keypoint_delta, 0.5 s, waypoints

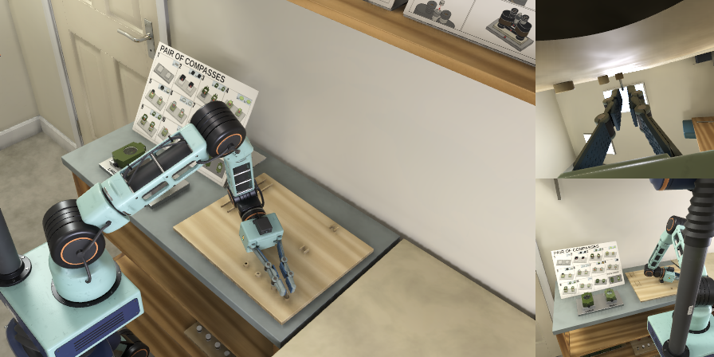R 65 1095 887, 39 24 -89, 92 0 40, 13. Base. Camera 1147, 1 65 76, 100 -2 0

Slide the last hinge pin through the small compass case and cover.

R500499500511502505488502494 B500500500
